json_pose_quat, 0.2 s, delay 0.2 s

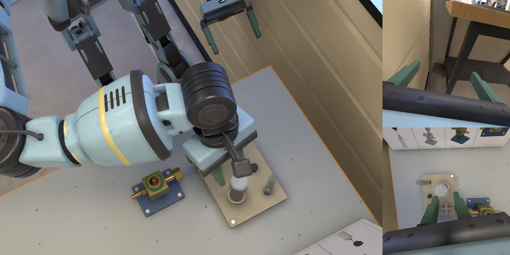R 576 -104 1006, 29 0 -96, 1 -100 1, 32. L 256 198 739, 92 -25 -29, -27 -96 -4, 110. Camera 742 -283 1789, -32 21 -92, 61 79 -3
{"right": {"position": [0.576, -0.104, 1.006], "rotation": [0.003, 0.989, 0.007, 0.147], "gripper": 0.032}, "left": {"position": [0.256, 0.198, 0.739], "rotation": [0.066, 0.794, -0.120, 0.592], "gripper": 0.110}}

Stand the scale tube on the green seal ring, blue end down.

{"right": {"position": [0.620, -0.048, 1.004], "rotation": [0.005, 0.975, -0.018, 0.220]}, "left": {"position": [0.256, 0.198, 0.738]}}
